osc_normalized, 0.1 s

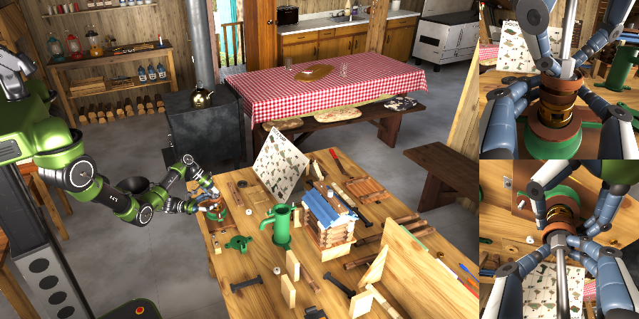R 652 -5 155, 38 9 -92, -24 97 -1, 21, tips 0 -19 144, 12 19 145, -12 19 145. L 648 0 110, 96 -27 0, -27 -96 1, 49, tips 0 34 145, 12 -31 146, -12 -33 146. Base. Camera 77 -1214 1190, 44 72 -54, 83 -56 -7

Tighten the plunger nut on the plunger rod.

[0.000, 0.000, 0.006, 0.000, 0.000, 0.013, 0.87, 0.000, -0.087, 0.025, 0.000, 0.056, 0.019, 0.000, 0.062, 0.019, 0.000, 0.000, 0.000, 0.000, 0.000, 0.000, 0.45, 0.000, 0.000, 0.000, 0.000, 0.000, 0.000, 0.000, 0.000, 0.000, 0.000, 0.000, 0.000]
